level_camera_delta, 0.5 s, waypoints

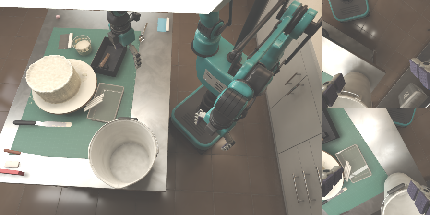R -135 693 547, 0 100 0, 67 0 -74, 116. L 176 753 244, 0 100 0, 67 0 -74, 116. Camera 1140, 0 91 43, 100 0 0

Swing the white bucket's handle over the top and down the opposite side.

R500501500500500500500 L437535550520486540468
